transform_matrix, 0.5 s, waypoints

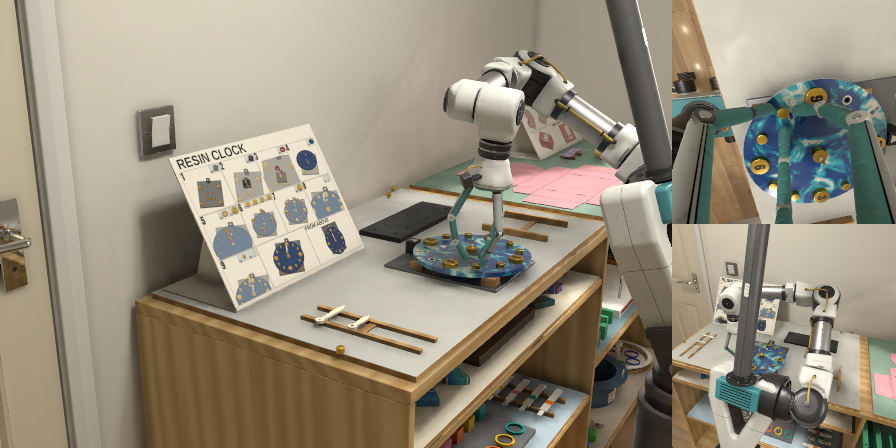R 365 185 901, 11 1 -99, 83 -56 8, 27, tips 0 -22 200, 16 9 199, -16 10 199. Base. Camera -316 1467 1418, 60 -74 -30, -78 -63 0
matrix: 0.554 0.826 0.107 0.365 0.830 -0.557 0.007 0.185 0.065 0.085 -0.994 0.901; gripper: 0.027; thumb: 0.000 -0.022 0.200; index: 0.016 0.009 0.199; middle: -0.016 0.010 0.199
base: 0.000 0.000 0.000

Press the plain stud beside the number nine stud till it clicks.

matrix: 0.557 0.830 -0.001 0.378 0.830 -0.557 -0.001 0.176 -0.001 0.000 -1.000 0.892; gripper: 0.026; thumb: 0.000 -0.019 0.199; index: 0.017 0.010 0.199; middle: -0.017 0.009 0.200
